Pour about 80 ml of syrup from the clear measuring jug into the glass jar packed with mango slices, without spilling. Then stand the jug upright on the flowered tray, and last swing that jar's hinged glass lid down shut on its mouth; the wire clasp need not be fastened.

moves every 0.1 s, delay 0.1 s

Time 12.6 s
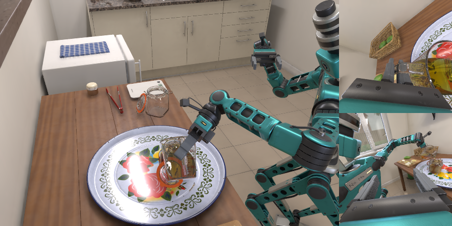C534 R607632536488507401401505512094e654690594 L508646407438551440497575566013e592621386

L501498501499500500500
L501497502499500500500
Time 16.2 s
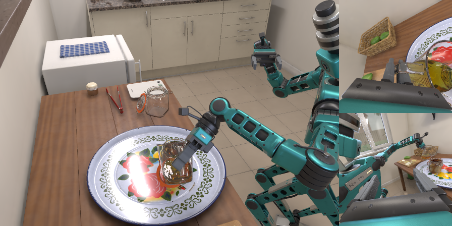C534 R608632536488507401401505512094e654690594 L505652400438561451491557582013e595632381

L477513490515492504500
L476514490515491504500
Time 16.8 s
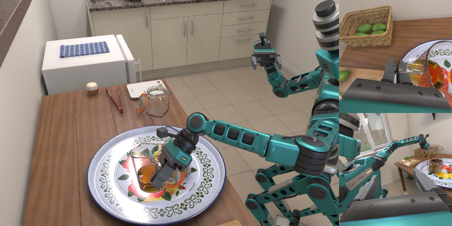C534 R608632536488507401401505512094e654690594 L490662394441569459469527591013e590625386

L479527512513489506500
L480530517512489506500
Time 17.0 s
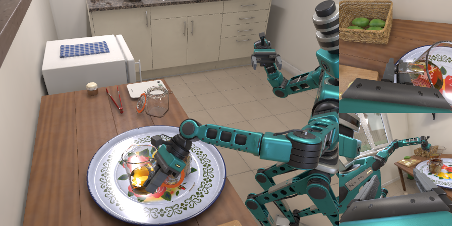C534 R608632536488507401401505512094e654690594 L485668395441570461460517590013e587623389

L482532519512489507500
L485534517510490506500
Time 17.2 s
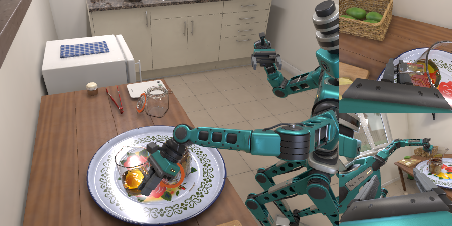C534 R607632536488507401401505512094e654690594 L480675399441571461452508587013e582622394

L488533514509493505500
L493528509506496503500
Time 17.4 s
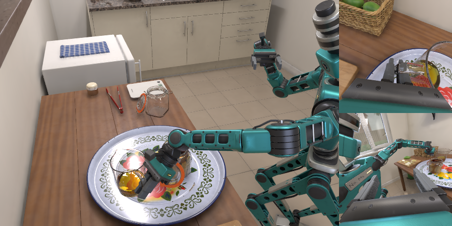C534 R607632536488507401401505512094e654690594 L477683402441571462446500584013e578623399

L498523504
L500516502
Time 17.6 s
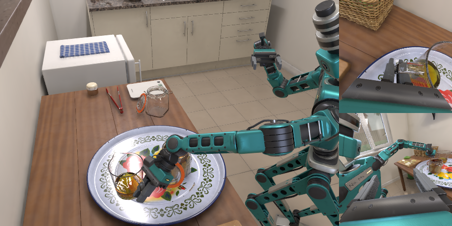C534 R607632536488507401401505512094e654690594 L476689403441571462443497582013e575625402

L500511501e498501503
Le499499502
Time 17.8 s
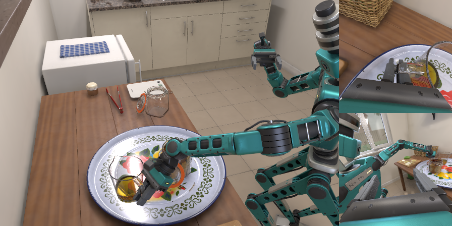C534 R607632536488507401401505512094e654690594 L476692403441571463444496583013e574626403

L501501501
hold
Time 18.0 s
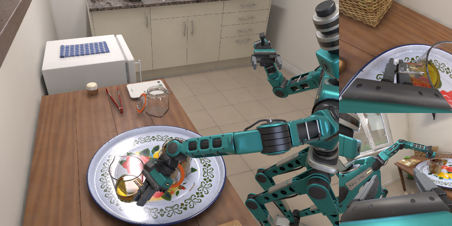C534 R608632536488507401401505512094e654690594 L476693403440571463444496582013e573625404

hold
L500502500500500500523
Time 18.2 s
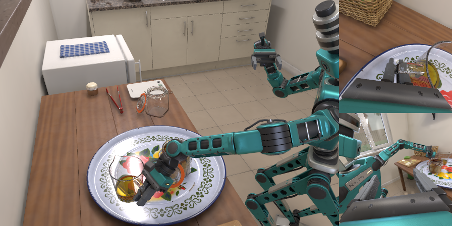C534 R608632536488507401401505512094e654690594 L476693403441571463443496582013e574625404

hold
hold
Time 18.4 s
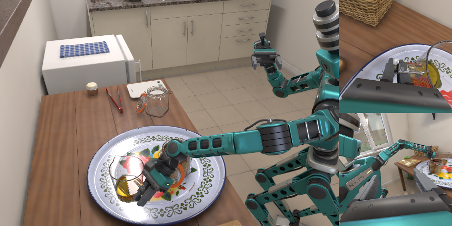C534 R608632536488507401401505512094e654690594 L476693403441571463443496582020e573625404

hold
hold
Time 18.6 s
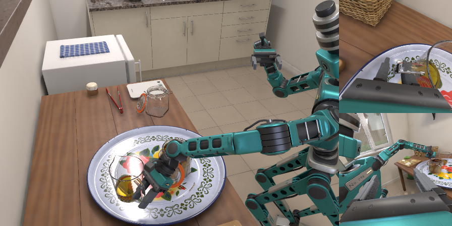C534 R608632536488507401401505512094e654690594 L476693403440571463444496582036e573626404

hold
hold
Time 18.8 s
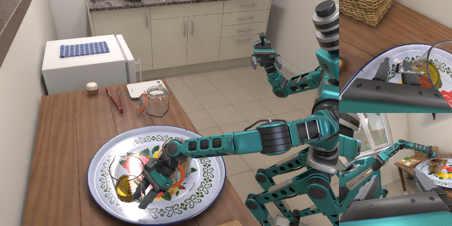C534 R608632536488507401401505512094e654690594 L476693403440571463444496582036e573626404

hold
L506492504
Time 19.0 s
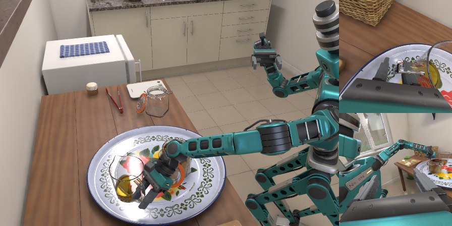C534 R608632536488507401401505512094e654690594 L476693403440571463444496582036e573626404

L514484508
L521476513
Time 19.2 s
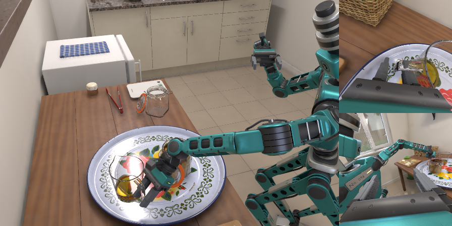C534 R607632536488507401401505512094e654690594 L478691405440571463444496582036e574625403

L525473515500502500496
L527474516499505501500
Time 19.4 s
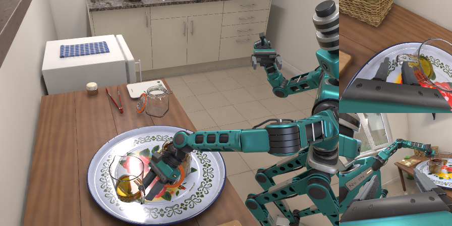C534 R608632536488507401401505512094e654690594 L483685408440571463444496583036e577622400

L528480515499508502489
L527488515499511503500
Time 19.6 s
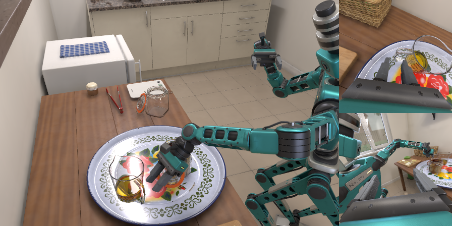C534 R608632536488507401401505512094e654690594 L489680411437570466448495585029e582621395

L526493514498514504492
L526496514498516505500
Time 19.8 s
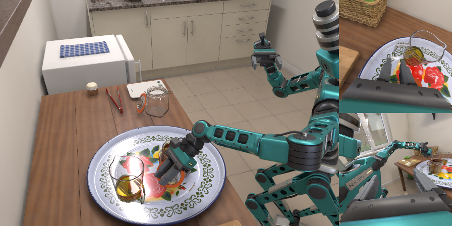C534 R608632536489507401401505512094e654690594 L495677415433568471457495590020e588624388

L525498516498517505493e526577476
L525499517498518505500e525584489
